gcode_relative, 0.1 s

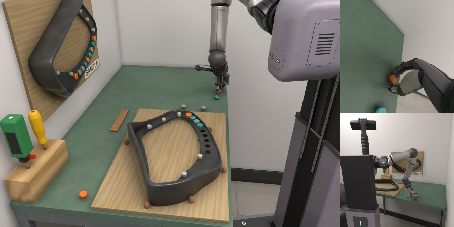R 137 -434 16, 0 0 -100, -59 -81 -1, 27, tips 13 20 104, 20 59 106, 6 59 106, -8 34 55. Base. Camera 516 745 583, -11 -86 -49, -99 14 -1

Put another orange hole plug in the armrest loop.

G91 G1 X0.0 Y0.0 Z0.0 A0.0 B0.0 C0.0 S22.4
M100 (thumb) 0.2 3.0 1.1
M100 (index) 0.0 -5.1 0.0
M100 (middle) 0.0 -5.0 0.0
